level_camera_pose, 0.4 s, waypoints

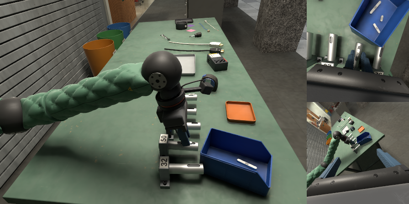R 56 107 -78, 19 48 86, 82 41 -41, 110. L 53 387 370, 25 97 -4, -16 0 -99, 20. Camera 454, -5 57 82, 100 9 0
R514527231519548586582541459110 L513597342525597496484500401020

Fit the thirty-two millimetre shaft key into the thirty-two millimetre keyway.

R514527231519548586582540459110 L513598342
